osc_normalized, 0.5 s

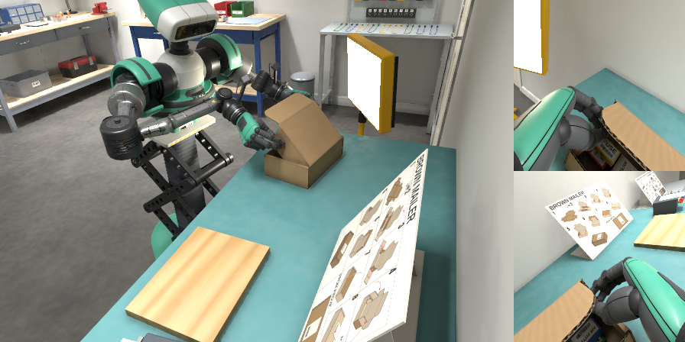R 556 -106 128, 71 43 -55, 53 -85 2, 2, tips 16 37 124, 25 56 126, 6 53 126, -10 42 56, -22 42 51. L 548 109 124, 72 -41 -56, -50 -86 -1, 4, tips 15 -40 124, 23 -61 126, 7 -57 126, -10 -43 56, -22 -42 51. Base. Camera 1083 -893 616, -52 67 -53, 81 59 -5

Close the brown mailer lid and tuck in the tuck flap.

[-0.038, -0.012, -0.104, 0.002, -0.001, 0.030, 1.00, 0.000, 0.000, 0.000, -0.007, -0.008, -0.005, 0.000, 0.000, 0.000, 0.000, 0.000, 0.000, 0.000, 0.000, 0.000, -0.037, 0.008, -0.104, 0.006, 0.000, -0.038, 0.99, 0.000, 0.000, 0.000, 0.000, 0.000, 0.000, 0.000, 0.000, 0.000, 0.000, 0.000, 0.000, 0.000, 0.000, 0.000, 0.000, 0.000, 0.000]
